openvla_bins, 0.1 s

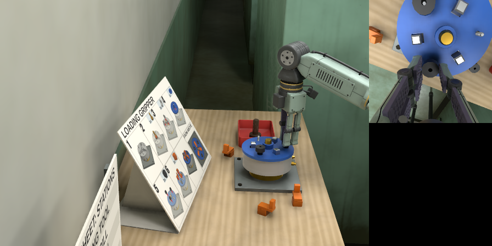R 298 40 1555, 0 92 40, -35 -37 86, 26. Base. Camera 1656, 0 -92 -40

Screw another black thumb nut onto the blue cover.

128 128 128 128 166 144 35 128 128 128
